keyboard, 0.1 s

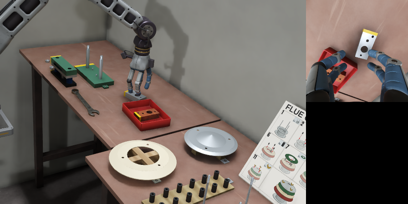R 17 722 1537, 0 100 -1, 42 0 91, 54, tips 18 -35 146, 18 35 147, -18 35 146, -18 -35 146. Camera 1650, 5 45 89, 99 -10 0

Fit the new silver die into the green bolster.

> a3 f4 w9 e4
